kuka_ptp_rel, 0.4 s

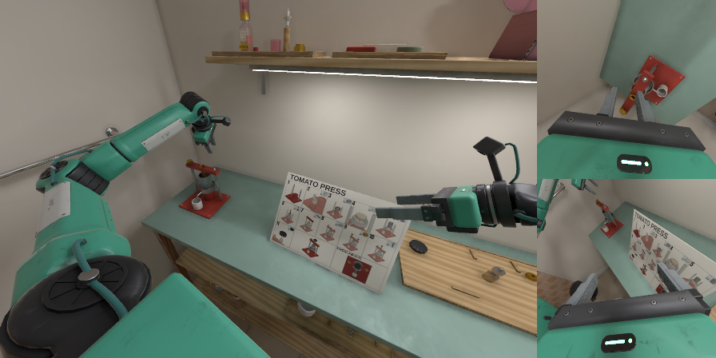R joints 56 24 -30 119 -96 87 12, 510 -15 385, 13 81 -58, 91 -33 -25, 110. L joints 68 80 -49 94 -112 91 -56, 574 648 321, 35 27 -90, -82 -38 -43, 34. Torso joints 630. Base. Camera 127 53 657, 67 45 -58, 56 -83 0

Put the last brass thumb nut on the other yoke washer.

R: PTP_REL {A1 0.07, A2 -0.08, A3 -0.09, A4 0.02, A5 -0.09, A6 0.02, A7 0.11}
L: PTP_REL {A1 -0.06, A2 0.09, A3 -0.01, A4 -0.05, A5 0.08, A6 -0.13, A7 -0.07}
SET_base({forward 25.4, left -92.1, turn_left 0.01})
